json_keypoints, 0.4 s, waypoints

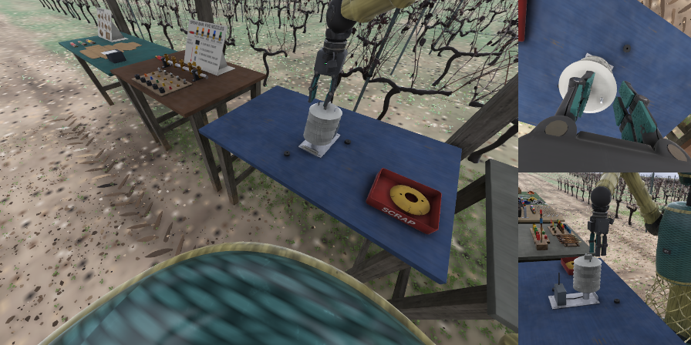R 783 71 253, 0 0 -100, 12 99 0, 44. Base. Camera 122 30 557, 60 26 -76, 40 -92 0
{"arm": {"points": [782.6, 70.8, 372.8, 779.1, 39.2, 252.8, 787.0, 103.0, 252.9]}, "base": [0.0, 0.0, 0.000]}

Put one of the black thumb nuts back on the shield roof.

{"arm": {"points": [723.7, 140.8, 342.2, 735.2, 110.8, 222.3, 713.8, 171.3, 222.2]}}
